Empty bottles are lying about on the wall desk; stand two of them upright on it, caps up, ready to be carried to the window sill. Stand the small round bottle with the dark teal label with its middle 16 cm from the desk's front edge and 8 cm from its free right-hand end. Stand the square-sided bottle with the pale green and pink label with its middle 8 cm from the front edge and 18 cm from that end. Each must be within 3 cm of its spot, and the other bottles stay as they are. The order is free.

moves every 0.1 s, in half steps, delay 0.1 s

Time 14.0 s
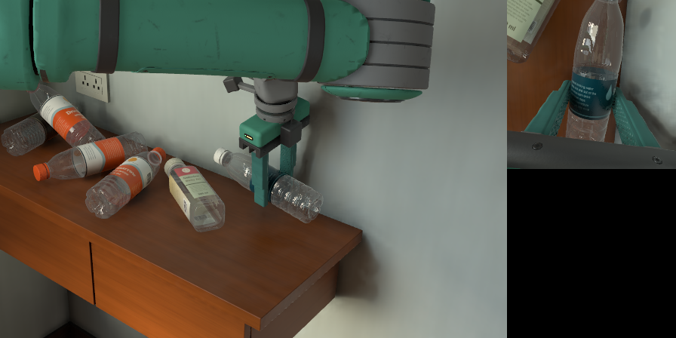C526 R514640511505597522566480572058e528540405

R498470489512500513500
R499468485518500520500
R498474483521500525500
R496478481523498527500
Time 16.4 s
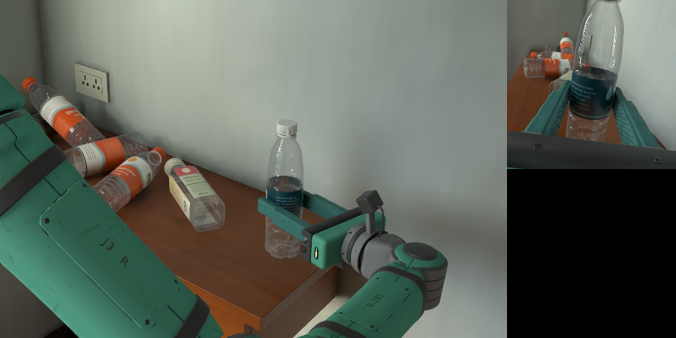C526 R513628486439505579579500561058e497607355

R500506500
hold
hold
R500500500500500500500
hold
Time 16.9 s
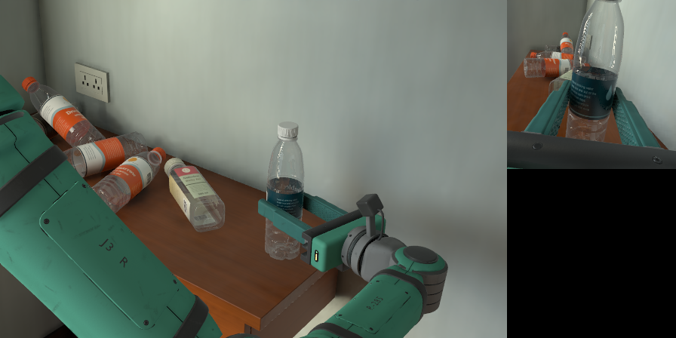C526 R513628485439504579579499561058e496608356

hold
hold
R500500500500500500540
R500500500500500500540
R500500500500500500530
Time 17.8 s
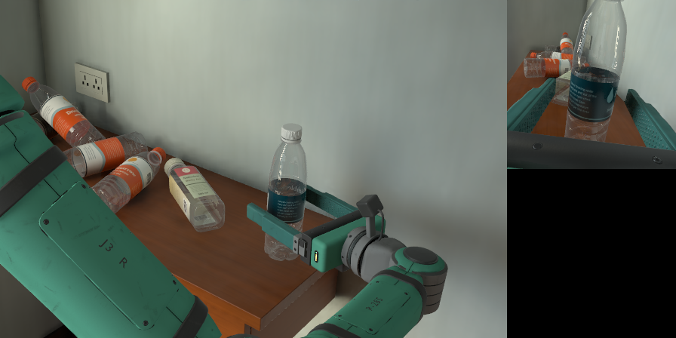C526 R513629485439504579579499561103e496608356

R522498474496498499500
R528490465491500496500
R519476478480502487500
R507466495473502484500
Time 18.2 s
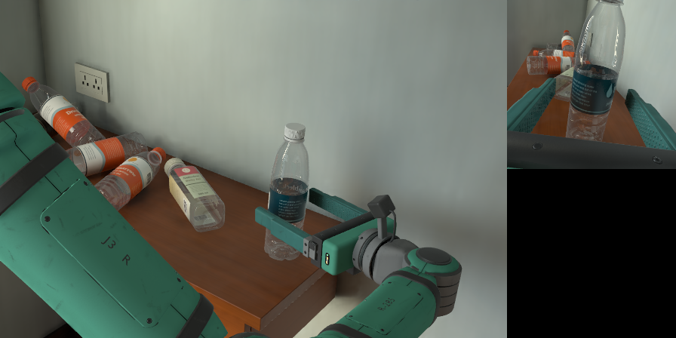C526 R517628481439508579579501561103e498605353

R496464507469502481500
R489468514469502481500
R484468519469504481500
R481468522469504481500
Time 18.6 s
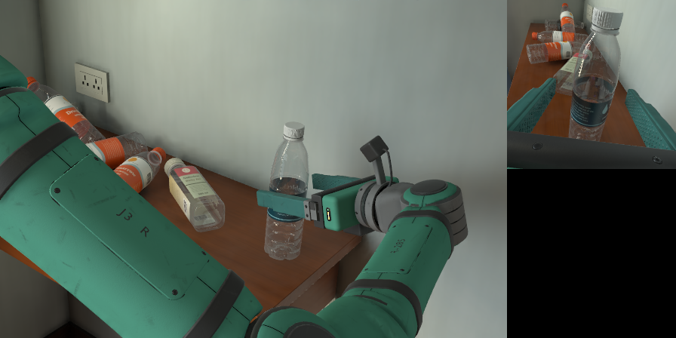C526 R517620482443534575580503560103e508591346

R476468525469504483500
R471472530469504483500
R464474533471504481500
R461476537471506481500
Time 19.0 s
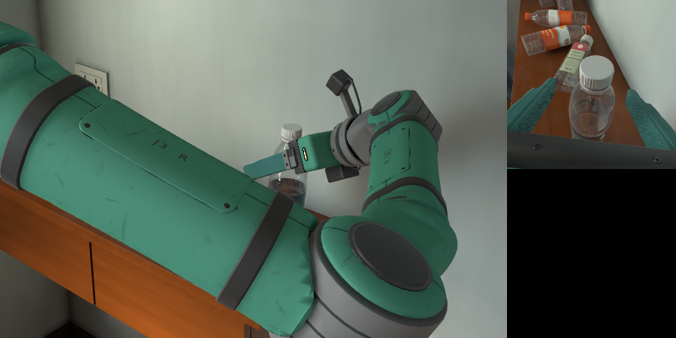C526 R511614487452558565583506556103e520569348

R457482540469506481500
R452488541469506481497
R450494542471506481500
R449500544471506481500
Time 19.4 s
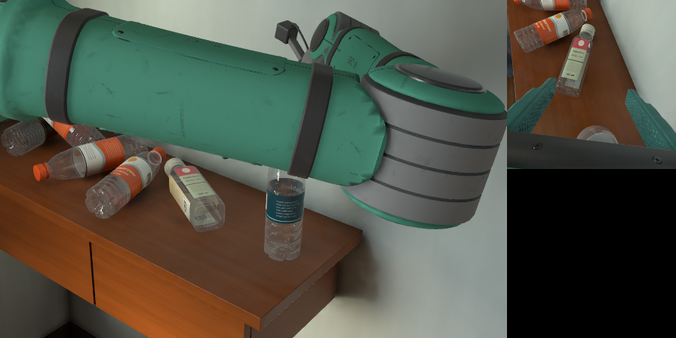C526 R503610495463576553585506552103e530543363

R447510544471508481500
R446518541471508481500
R448530540471508481500
R450538540473506482497
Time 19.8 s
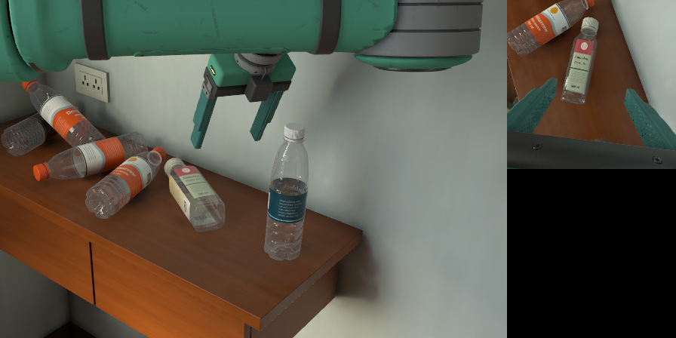C526 R491611505477590536589504546100e531524391

R455548535479506485500
R465552529484506488500
R475550521490504492500
R482544515
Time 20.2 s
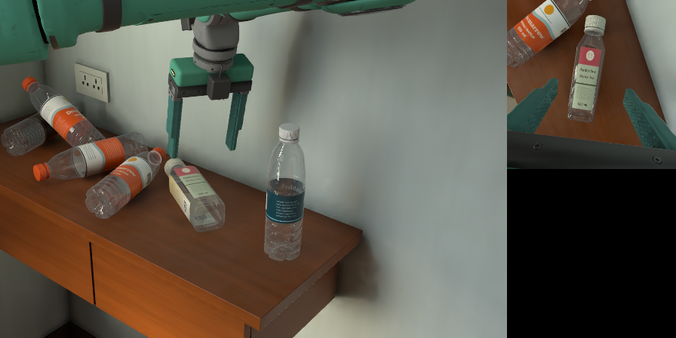C526 R480622514491598518591501541097e525521417

R492534510498500498500
R497524505
hold
R500502500
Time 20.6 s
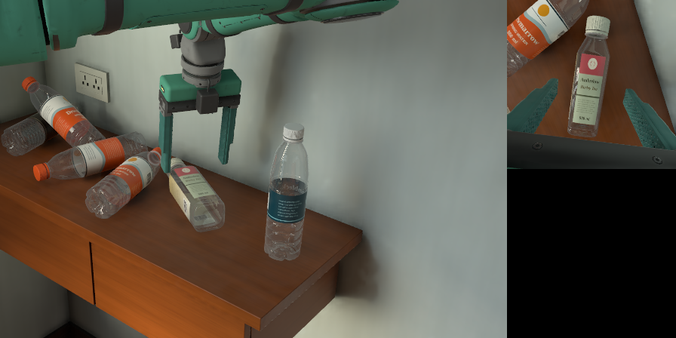C526 R477630516493599515592500540097e522526424

hold
hold
hold
hold
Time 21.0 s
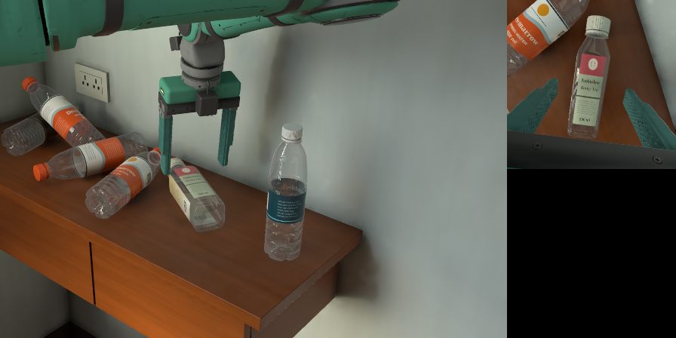C526 R477630516494599516592500540097e522526424

hold
hold
hold
hold
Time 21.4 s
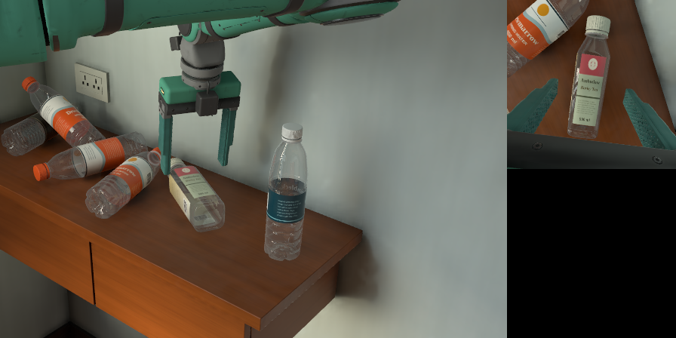C526 R477630516494599516592500540097e522526424

hold
hold
hold
hold
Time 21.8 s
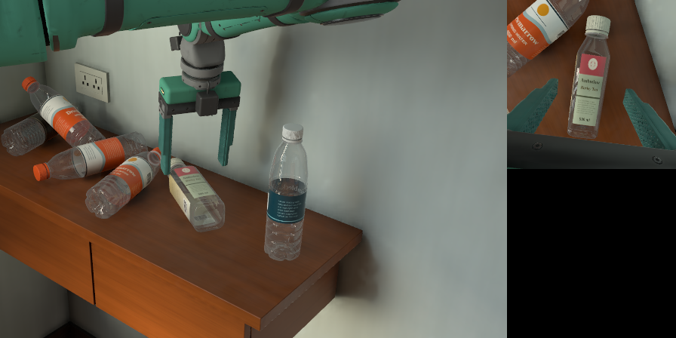C526 R477630516494599516592500540097e522526424

hold
hold
hold
hold
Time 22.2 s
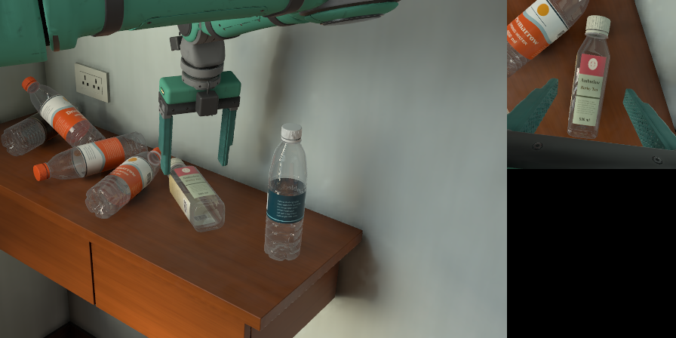C526 R477630516494599516592500540097e522526424

hold
hold
hold
hold
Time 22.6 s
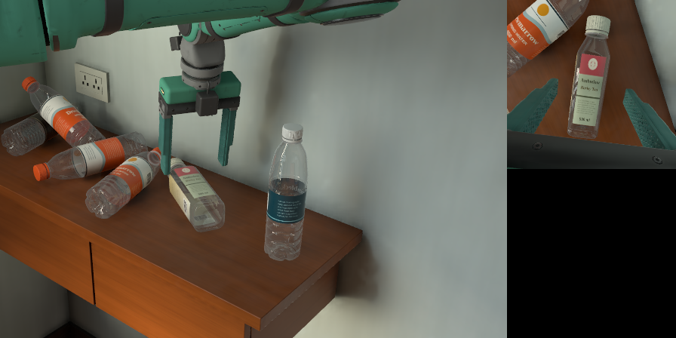C526 R477630516494599516592500540097e522526424

hold
hold
hold
hold
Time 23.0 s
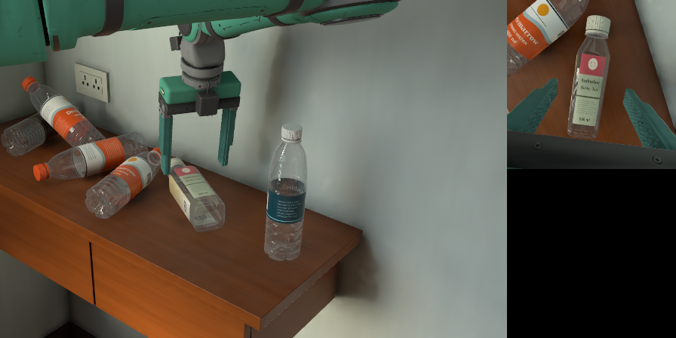C526 R477630516494599516592500540097e522526424

hold
hold
hold
hold
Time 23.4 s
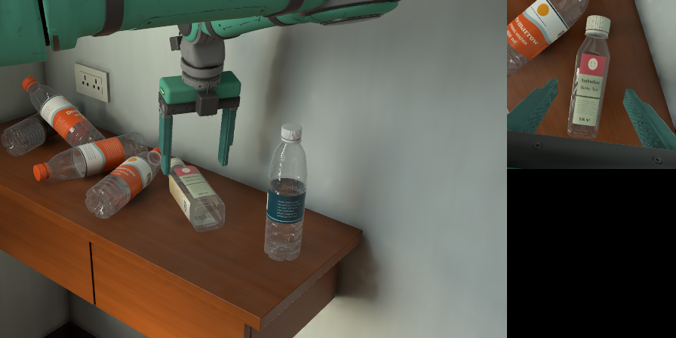C526 R477630516494599516592500540097e522526424

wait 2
R499522504
R496546507
R494562511
R494566511500500500497
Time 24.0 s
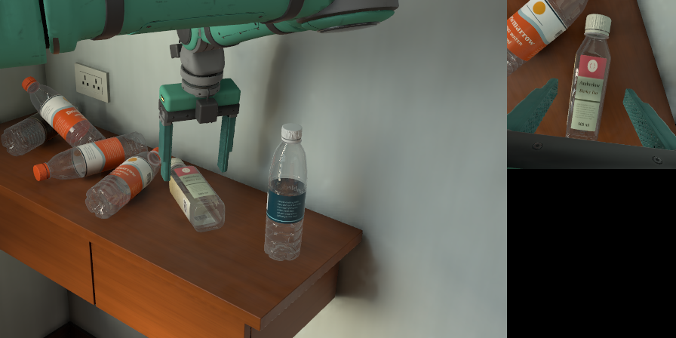C526 R477635517493599516592500540097e522529425

R494558509
R499540506500500500497
R499520504
R500506502502500500497
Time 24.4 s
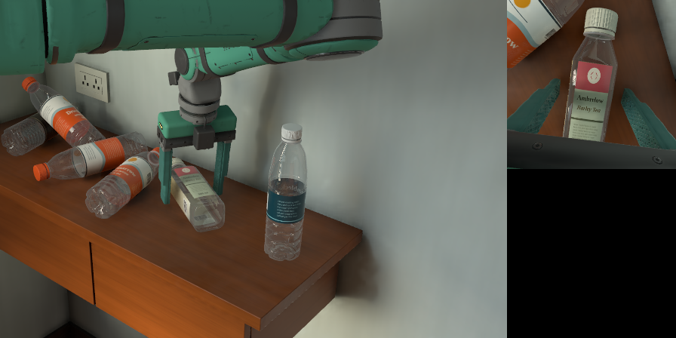C526 R476648519493599515592500540091e520537429

hold
R500498500500500500497
hold
R500500500500500500497
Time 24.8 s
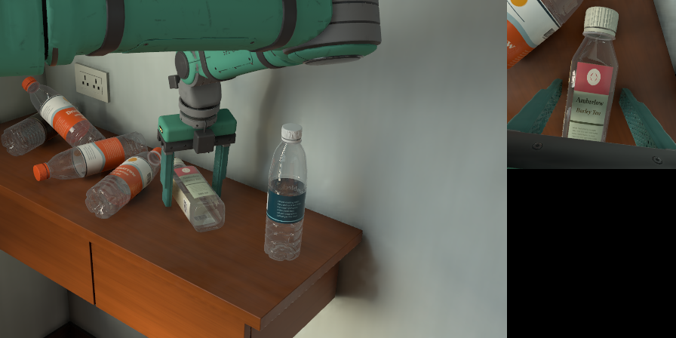C526 R476649519493599516592500540085e519538429

R500500500
R500500500500500500497
hold
R500500500500500500497
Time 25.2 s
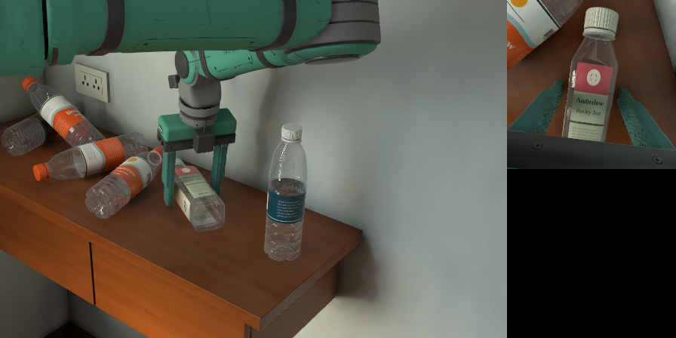C526 R476649519493599516592500540079e519538429

hold
R500498500500500500497
hold
R500500500500500500497
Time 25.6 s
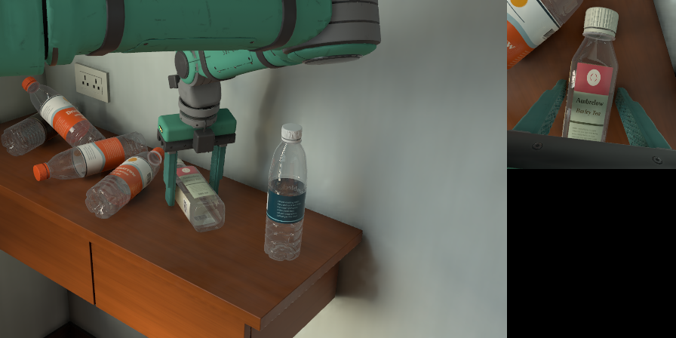C526 R476649519493599516592500540073e519538429

hold
R500500500500500500497
hold
R500500500500500500497
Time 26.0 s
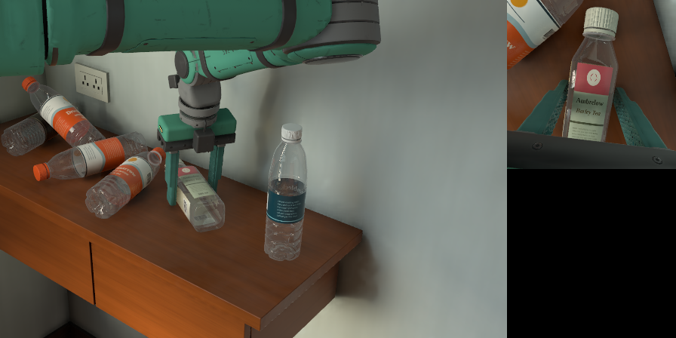C526 R476648519493599516592500540067e519538429

hold
R500500500500500500497
hold
R500500500500500500497
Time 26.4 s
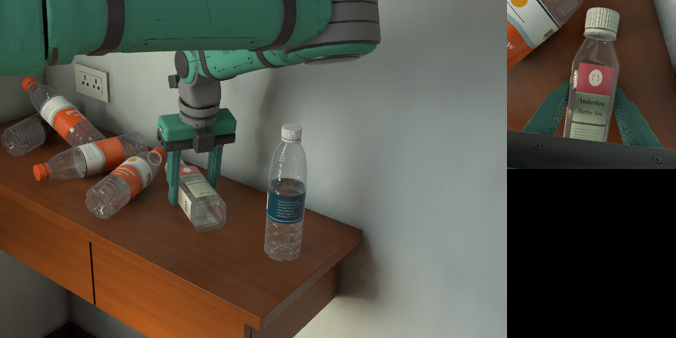C526 R476649519493599516592500540061e519538429

hold
R500498500500500500497
hold
R500496498
R501474496504502501500
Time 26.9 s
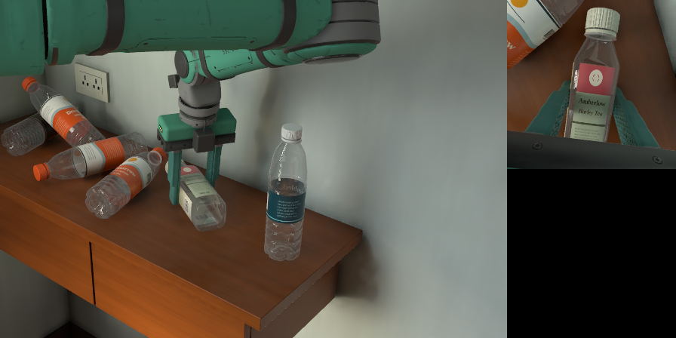C526 R476648519493599516592500540057e519538429

R501454494506502501500e513466478
R501456494510502502500
R501470494512502503500
R501486496510502502500
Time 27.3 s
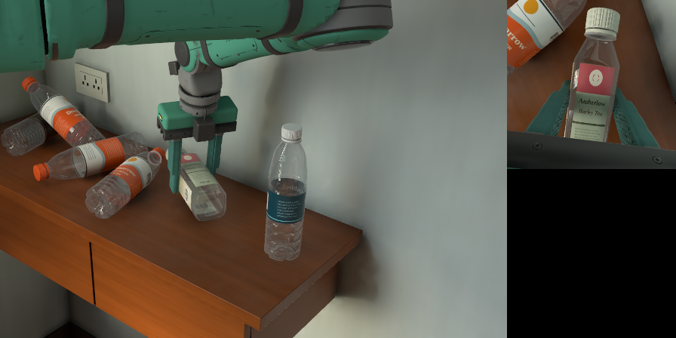C526 R476641518493598520592499539057e522533425

R500496498
hold
hold
R500490498508502502500
